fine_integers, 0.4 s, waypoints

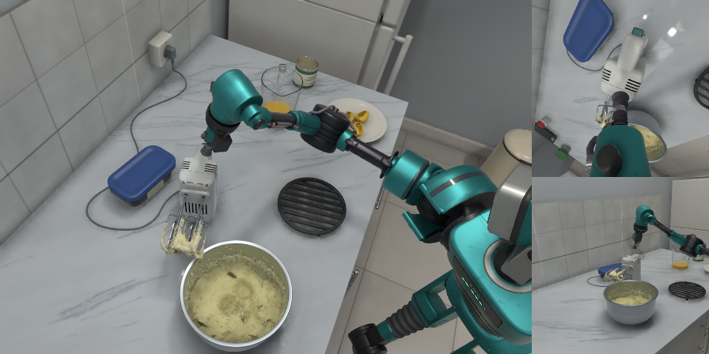R 511 -451 214, 27 -15 -95, -96 -9 -25, 40. Camera 676 140 892, -30 -56 -77, -93 36 10
51121,-45053,21396,-22165,20732,-4614,4000

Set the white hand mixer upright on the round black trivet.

52936,-45639,16461,-22668,21299,94,0
